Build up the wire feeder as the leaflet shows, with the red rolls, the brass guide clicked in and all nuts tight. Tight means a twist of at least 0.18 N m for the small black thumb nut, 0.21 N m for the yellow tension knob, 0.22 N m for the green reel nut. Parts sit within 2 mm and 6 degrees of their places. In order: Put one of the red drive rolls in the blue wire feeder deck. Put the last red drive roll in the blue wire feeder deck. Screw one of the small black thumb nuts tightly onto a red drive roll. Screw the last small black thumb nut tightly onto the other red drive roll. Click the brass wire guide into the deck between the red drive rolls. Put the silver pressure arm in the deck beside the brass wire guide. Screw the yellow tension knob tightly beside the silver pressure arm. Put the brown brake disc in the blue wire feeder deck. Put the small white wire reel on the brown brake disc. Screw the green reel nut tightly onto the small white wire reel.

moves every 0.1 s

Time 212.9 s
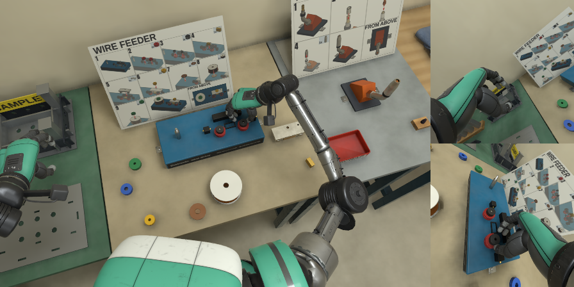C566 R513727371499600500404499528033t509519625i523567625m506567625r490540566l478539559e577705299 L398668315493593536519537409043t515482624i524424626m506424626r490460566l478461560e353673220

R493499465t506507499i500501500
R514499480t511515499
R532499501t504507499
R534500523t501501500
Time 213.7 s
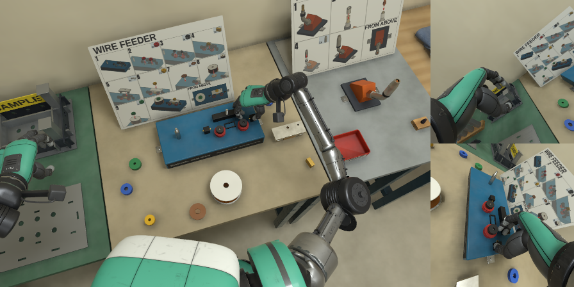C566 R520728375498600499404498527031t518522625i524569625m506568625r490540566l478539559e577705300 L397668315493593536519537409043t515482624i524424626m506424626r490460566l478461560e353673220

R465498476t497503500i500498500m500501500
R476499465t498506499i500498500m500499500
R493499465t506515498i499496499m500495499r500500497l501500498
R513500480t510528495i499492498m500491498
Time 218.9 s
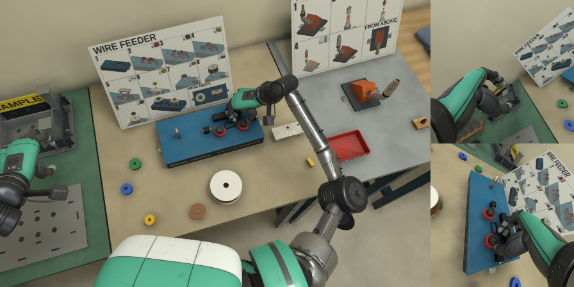C566 R513727371498600500404498528033t509519625i524566625m506566624r490540566l479539560e577706300 L398668315493593536519537409043t515482624i524424626m506424626r490460566l478461560e353673220

R493500464t506508500m500502501
R513499479t512516500i500501500
R531499502t504507499
R534500524t501501500
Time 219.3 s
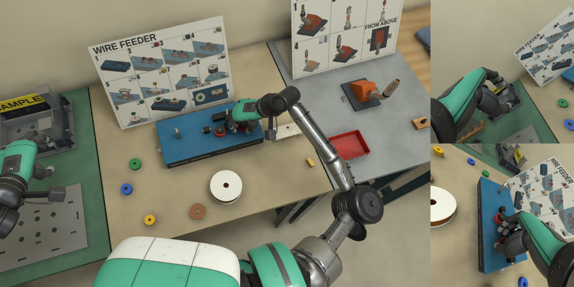C566 R517727363498600501404498527026t516527624i524568625m506568625r490540566l479539560e584704293 L397668315493593537519537409043t515482624i524424626m506424626r490460566l478461560e353673220

R524501536t499498500
R506502535m499490498
R488501523i497489499m499493498
R471500498i498491499m500499500
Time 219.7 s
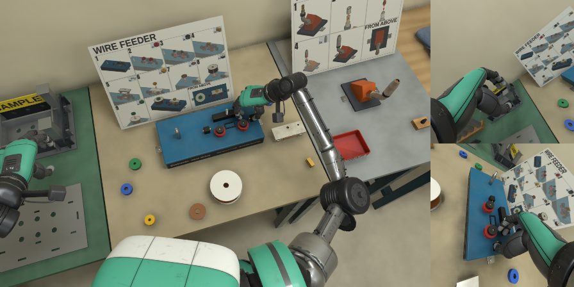C566 R519727375498600499404498527031t518522625i524569626m506568625r490540566l479539560e577705300 L397668315493593536519537409043t515482624i524424626m506424626r490460566l478461560e353673220

R465498476i500498500
R476499465t497504499i500501500
R492500465t506508499
R512499480t514516500
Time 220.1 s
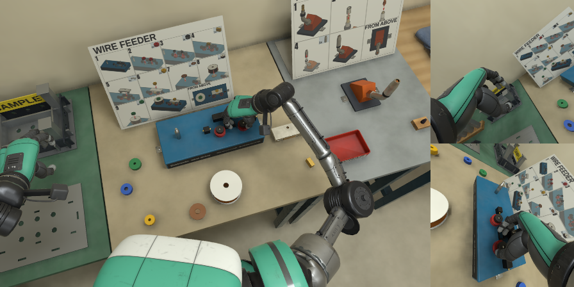C566 R511727364498600500404498527034t511520624i524568625m506568626r490540566l479539560e581706296 L398668315493593536519537409043t515482624i524424626m506424626r490460566l478461560e353673220

R527499502t506509500e513491490
R520500517t501501500
R503501521t499498500
R496501514
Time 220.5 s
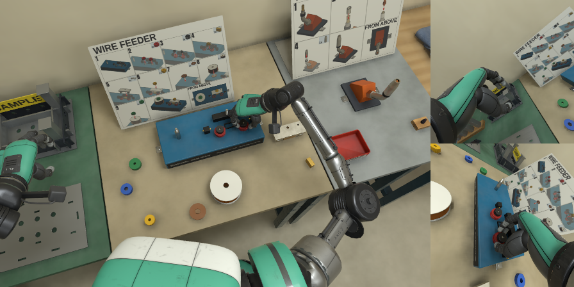C566 R517727368498600500404498527028t516527624i523568625m507570626r490540566l479539560e581705296 L397668315493593536519537409043t515482624i524424626m506424626r490460566l478461560e353673220

R496500503m500498499
R498499498
hold
hold
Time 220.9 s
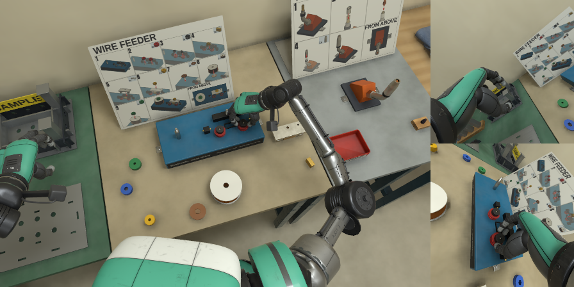C566 R516727368498600500404498527028t515526624i523568625m507568625r490540566l479539560e580705297 L397668315493593536519537409043t515482624i524424626m506424626r490460566l478461560e353673220

hold
Rt500502500i500497500m500498500
R500500500t500504500i500495500m500495500
Ri500495500
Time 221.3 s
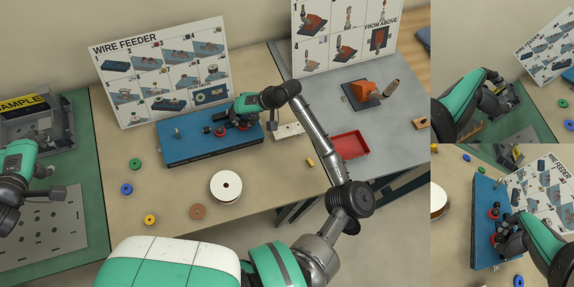C566 R516727369498600500404498527024t515527624i524566625m507566625r490540566l479539560e580705297 L397668315493593536519537409043t515482624i524424626m506424626r490460566l478461560e353673220

Rt500499500i500495500m500495500
Ri500495500m500495500
R500500500500501500500t500501500i500499500m500499500
R500500499500507500500t501516496i499495498m499495498r500500499l500500499
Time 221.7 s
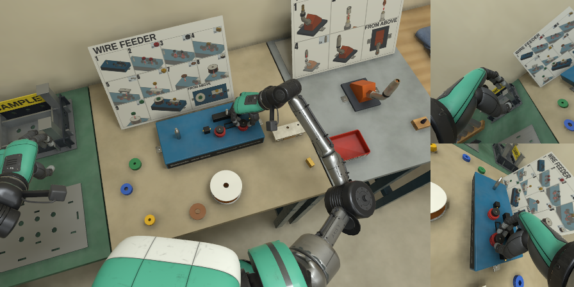C566 R516727369498600500404498528021t515526624i524562626m507562626r490540566l479539560e580705297 L397668315493593536519537409043t515482624i524424626m506424626r490460566l478461560e353673220

R501501499500513500500t503529491i498489496m499490495r500500497l500500497
R501500500500516500500t504536485i498484493m499485492l501500497
R500500500500517500500t505533486r500500497
R499500501500517500500t506534486i497483494m499483492r500500497l501501498
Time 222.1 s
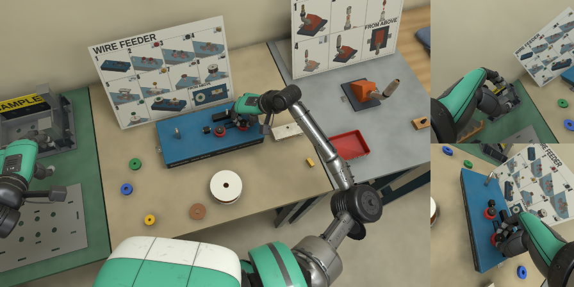C566 R516728368498600500412498547016t512530624i525560625m506562625r490540563l479539557e584704293 L397668315493593536519537409043t515482624i524424626m506424626r490460566l478461560e353673220

R500500501501517500500t508534485l500500498
R500500501501517500500r500500497l500500498
R501500501500517500500t511534485r500500497l500500498
R500500501500517500500
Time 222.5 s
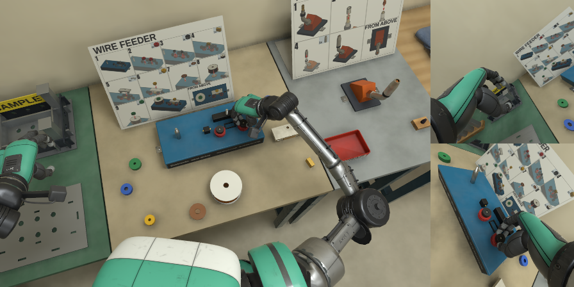C566 R516727368498600501426498567015t509531623i525559625m505562625r490540560l479540554e587703291 L397668315493593536519537409043t515482624i524424626m506424626r490460566l478461560e353673220

R500500501500516500500r500501498l500501498
R500500502500513500500t515534486m501483492r500501498l500501498
R501500502500509499500
R501500502500507499500t517534485i496485494r500501499l500501498
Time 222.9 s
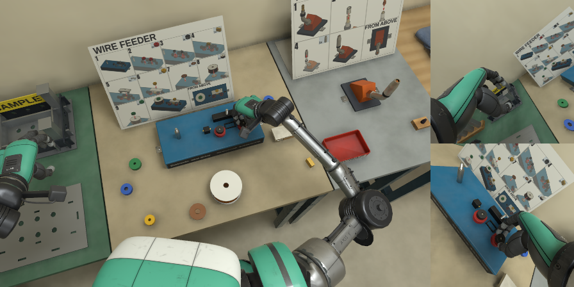C566 R516727368498600501439498579015t507531623i525559625m506562625r490541557l478541552e587702290 L397668315493593536519537409043t515482624i524424626m506424626r490460566l478461560e353673220

R501500501500506500500
R501500501500506500500t518534484i495484493r499501499
R500500501500506500500
R499500500500506500500t518534484r499502499
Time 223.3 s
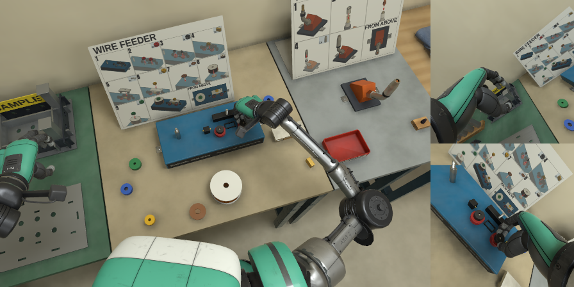C566 R516727369498600501445498584015t508531623i524560625m507561625r490542556l478542551e587702290 L397668315493593536519537409043t515482624i524424626m506424626r490460566l478461560e353673220

R500500500500506499500
R500500500500506499500t520535484
R499500500500506500500
R499500499500507500500
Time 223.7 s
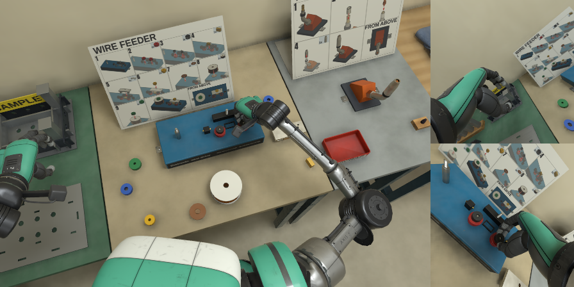C566 R516727369498600502451498587016t509530624i523561625m507561625r489543556l478542551e587703290 L397668315493593536519537409043t515482624i524424626m506424626r490460566l478461560e353673220

R499500499500507500500
R500500500500498500500t521535483i497481492
R500500500500496500500
hold
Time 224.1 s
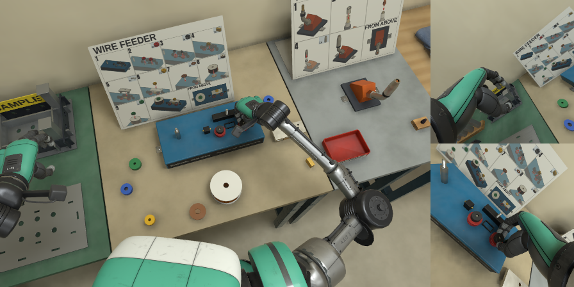C566 R517727369498600502452497588016t511530624i524561626m507560625r489543556l478542551e588702290 L397668315493593536519537409043t515482624i524424626m506424626r490460566l478461560e353673220

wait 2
R498499499t513526491i497486495m498489495
Rt505508499i499496499m499497499
Rt500499500i500501500m500501500
R499497500t501499500m501502500
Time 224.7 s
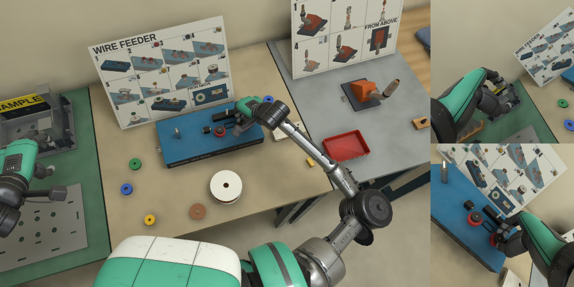C566 R516727369498600502452497588018t510529624i524562626m506561625r489543556l478542551e587702290 L397668315493593536519537409043t515482624i524424626m506424626r490460566l478461560e353673220

R499491499t502499500i500502500m501502500
R499484499t502498500i500502500m501502500
R500474500t502495500i500506500m500506500r500499502l500499501
R501469500t503492500i500510500m500510500r500498504l500499504
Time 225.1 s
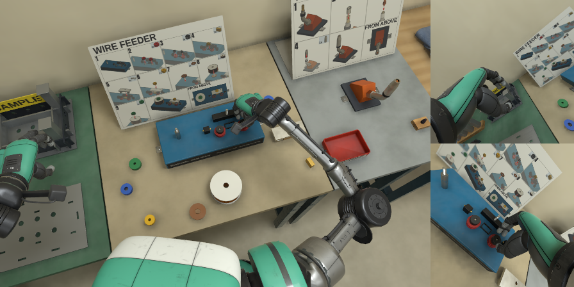C566 R516721369498600502453497588024t511526624i524565626m507564625r489543556l478542551e586702292 L397668315493593536519537409043t515482624i524424626m506424626r490460566l478461560e353673220

R500473500t503494500m499509500r501497505l501498506
R500482500r500499506l500500504
R500491500r500500504l500500502
Rt501500500r500501503l500500502
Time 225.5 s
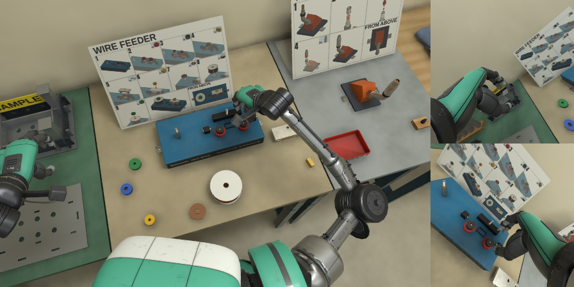C566 R516713369498600502453497588039t514520624i524574626m507573625r490541563l478540556e585700294 L397668315493593536519537409043t515482624i524424626m506424626r490460566l478461560e353673220

Rr500500502
Rr500500502
Rl501500501
Rr500499501l501500501
R500499500r500499501 L500499500
R500494500l500499501e499497500 L500494499e500499502
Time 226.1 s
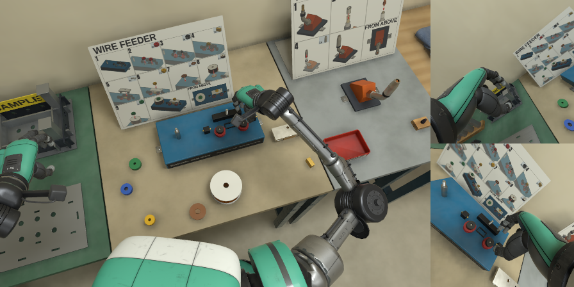C566 R516713369498600502453497588039t515520624i524574626m507573625r490540566l479540558e585700294 L397668315493593536519537409043t515482624i524424626m506424626r490460566l478461560e353673220

R500486499e497493499 L501487498e501494502
R501478498501500500500e495487498 L501479497501500500500e502488502
R501473498e494484498 L501474497e502484503
R500473499e493483499 L500474498e503482504
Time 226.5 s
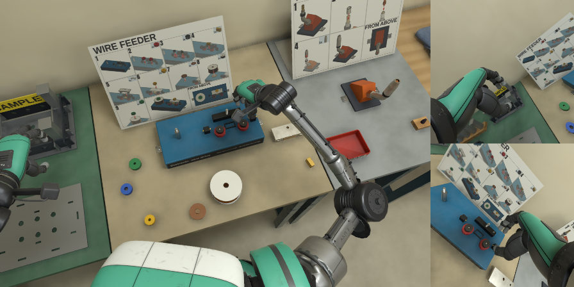C566 R516704368498600503453497588039t515520624i524574626m507573625r490540566l478539559e583696294 L397660314493592537519538409043t515482624i524424626m506424626r490460566l478461560e354668221

R499477500e494482499 L500478500e503482502
R499481501e495482497 L499480501e503482500
R500480500e495482497 L500479501e503481500
R500479500e496481497 L500479500e503481499
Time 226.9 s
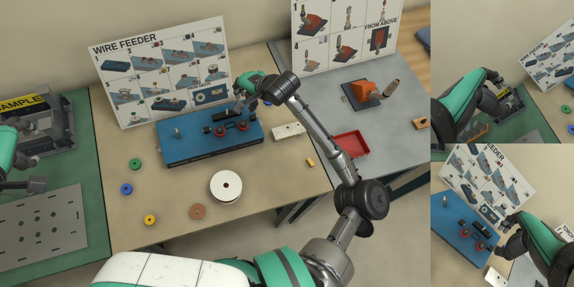C566 R516696369498600502453497588039t515520624i524574626m507573625r490540566l478539559e580688293 L397651314493593537519538409043t515482624i524424626m506424626r490460566l478461560e355660222

R500480500e496482497 L500480500e503482500
R500481500e496482497 L500481501e503482500
R500480500e495482497 L500481501e503482501
R500482501e495483497 L499482501e503483500
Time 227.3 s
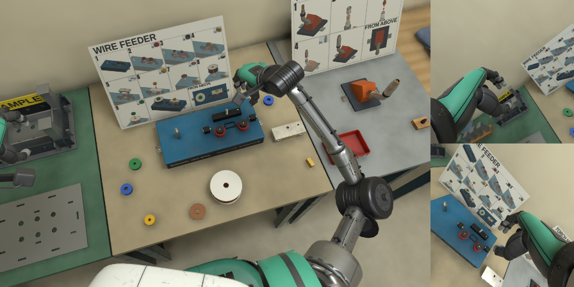C566 R516686368498600503453497588039t515520624i524574626m507573625r490540566l478539559e578680292 L397642314493593537519538409043t515482624i524424626m506424626r490460566l478461560e356653222

R500487501e495484496 L500486501499500500500e502484498
R499494500499500500500e496492497 L500494501
R500499500e498498499 L500499501
Re499503501
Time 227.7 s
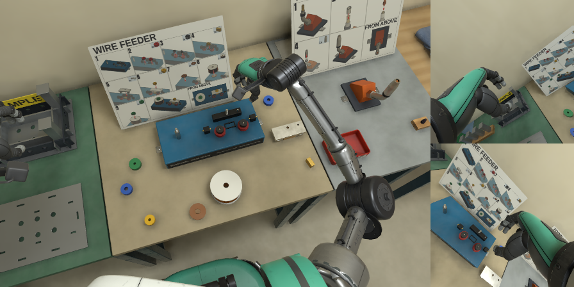C566 R516683368498600502453498588039t515520624i524574626m507573625r490540566l478539559e577676291 L397638315493593536519537409043t515482624i524424626m506424626r490460566l478461560e357648221

hold
hold
hold
Rt500499500i500502500m500499500
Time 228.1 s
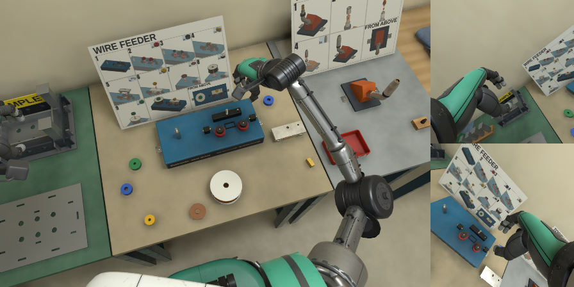C566 R516683369498600501453498588039t515520624i524574626m507573625r490540566l478539559e577676291 L397638315493593536519537409043t515482624i524424626m506424626r490460566l478461560e357649222

Rt500492502i498510502m499489494
Rt500480502i496521501m498475477
Rt501475500i494526498m499472458
Rt500476497i494521496m503482461
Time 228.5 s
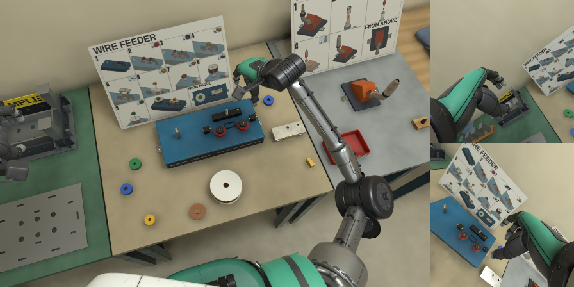C566 R516683369498600502453498588054t515502626i520594627m505549602r490540566l478539559e577676291 L397638315493593536519537409043t515482624i524424626m506424626r490460566l478461560e357649222

Rt500486497i495512497m501495474
Rt500493498m500499491
Rm500500495
Rt501501500i500499500m500500498
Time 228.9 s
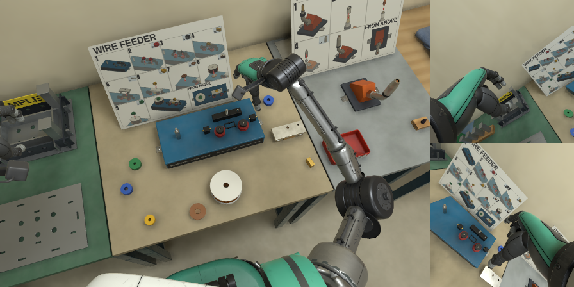C566 R516683369498600502453498588071t515488623i515605624m506543576r490540566l478539559e577676291 L397638315493593536519537409043t515482624i524424626m506424626r490460566l478461560e357649222

R505504497500503499500t500507501i500495501
R513512493499507497500t500512501i500491501
R524522487498515495500t500515501i500489500
R534530481498524493500t500513500i500494499
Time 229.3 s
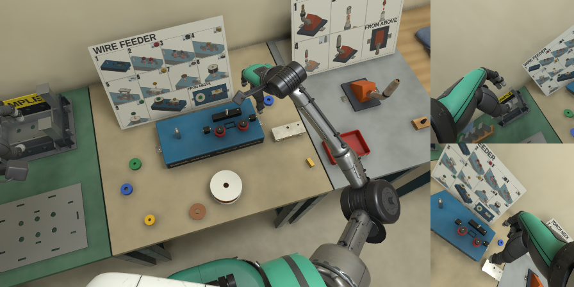C566 R520686367501600501460500591056t515497624i515594627m506543575r490540566l478539559e581677287 L397638315493593536519537409043t515482624i524424626m506424626r490460566l478461560e357649222

R538534479497530491500t500512500
R536533480496531491500t500513500i500495499
R534531482496531490500t500512500i500490500
R532530483496532490500i500489500
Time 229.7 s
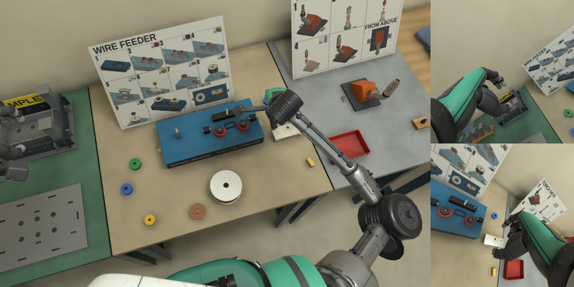C566 R537702357513599493507507600034t515515625i515585626m506543575r490540566l478539559e588677280 L397638315493593536519537409043t515482624i524424626m506424626r490460566l478461560e357649222

R532529483496532490500t500502500i500489500
R532529483496532490500t500501500i500495500
R533530483495532490500t500498500i500499500
R533532483495532490500t500509498i500491498m500500498r500500499l501500499
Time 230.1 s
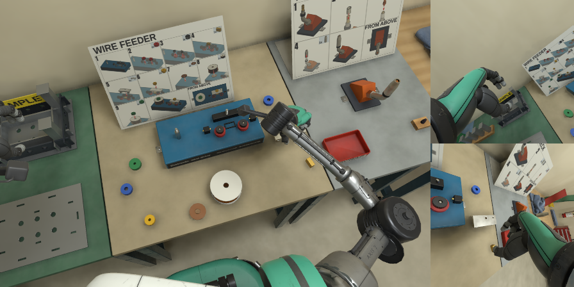C566 R549713351519596482547508588026t515518625i515576626m506543575r490540566l478539559e588680278 L397638315493593536519537409043t515482624i524424626m506424626r490460566l478461560e357649222

R535534482495531489500t500501500i500498500m500501500r500501500l501500500
R536538481496531489500t500508499i500492499m500500499r500500499e500498500
R533537482496527491500t500497501i500503501m500500501r500500501l500500501e503492501
R528533486497520494500e501498500
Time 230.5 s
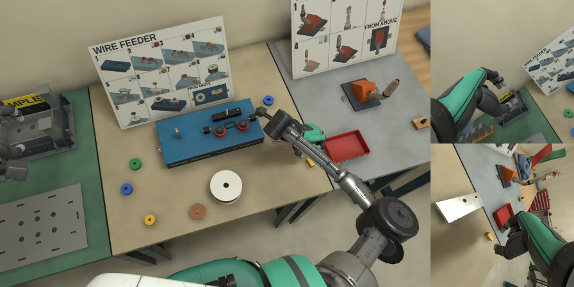C566 R564727343520592467581503558019t515523624i515570625m506543574r490540566l479539559e588680278 L397638315493593536519537409043t515482624i524424626m506424626r490460566l478461560e357648222

R517525491498512496500
R507514496
R501505499
hold
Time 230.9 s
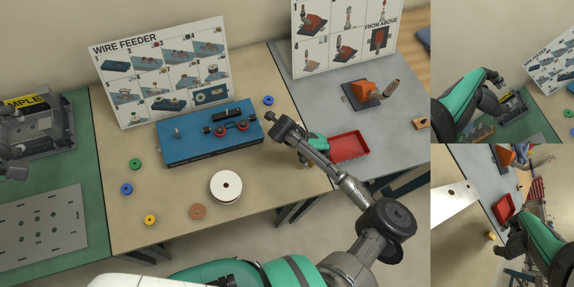C566 R571736339519590462589500545024t515520625i515574626m506543574r490540566l479539560e587681277 L397638315493593536519537409043t515482624i524424626m506424626r490460566l478461560e357648222

R500500500
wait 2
Rt500502500i500499500
R500500501t500506500i500494500
R500502502
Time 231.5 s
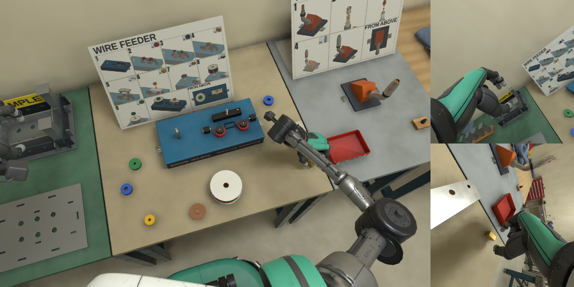C566 R571737339519590462589500545023t515521625i515573626m506543574r490540566l479539560e587682277 L397638315493593536519537409043t515482624i524424626m506424626r490460566l478461560e357648222

R499503504501500500500t500505500i500494500
R499503504t500504499i500495499r500500499
R500503503t501514496i502485496m500500497r500500497l500500498
R500505501t500503499i500496499m500501500r500500499l501500500
